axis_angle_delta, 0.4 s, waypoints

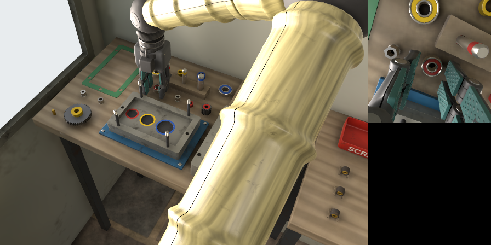R 774 -84 26, -1 -1 -100, -13 -99 1, 36. Camera 116 -295 707, 62 12 -77, 20 -98 0

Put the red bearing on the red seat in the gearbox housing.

position: 0.1 0.0 0.0; gripper: 0.0
